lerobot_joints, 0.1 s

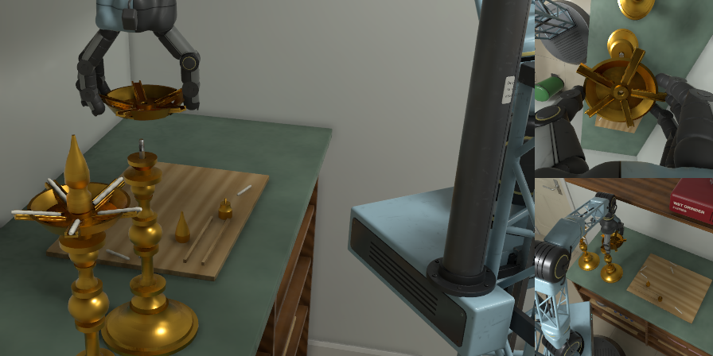R joints -45 13 19 102 -5 66 0, 348 512 390, 0 0 -100, 42 91 0, 133, tips 0 -76 176, 30 59 178, 0 80 176, -30 60 178. Torso joints 545. Base. Camera -689 796 756, 81 -39 -43, -42 -91 3
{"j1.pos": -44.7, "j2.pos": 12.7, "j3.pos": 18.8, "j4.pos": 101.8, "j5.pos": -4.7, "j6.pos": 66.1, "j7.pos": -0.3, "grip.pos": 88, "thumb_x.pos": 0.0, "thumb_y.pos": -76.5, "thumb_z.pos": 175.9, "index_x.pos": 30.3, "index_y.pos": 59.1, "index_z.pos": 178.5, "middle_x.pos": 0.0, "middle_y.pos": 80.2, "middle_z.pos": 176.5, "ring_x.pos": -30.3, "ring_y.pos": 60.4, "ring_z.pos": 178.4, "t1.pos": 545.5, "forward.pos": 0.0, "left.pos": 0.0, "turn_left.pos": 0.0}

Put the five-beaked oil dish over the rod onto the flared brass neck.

{"j1.pos": -46.5, "j2.pos": 12.7, "j3.pos": 19.7, "j4.pos": 102.4, "j5.pos": -4.8, "j6.pos": 65.7, "j7.pos": 2.5, "grip.pos": 78, "thumb_x.pos": 0.0, "thumb_y.pos": -65.0, "thumb_z.pos": 177.6, "index_x.pos": 30.3, "index_y.pos": 58.7, "index_z.pos": 178.5, "middle_x.pos": 0.0, "middle_y.pos": 62.0, "middle_z.pos": 179.6, "ring_x.pos": -30.3, "ring_y.pos": 60.0, "ring_z.pos": 178.5, "t1.pos": 545.6, "forward.pos": 0.1, "left.pos": 0.0, "turn_left.pos": 0.0}
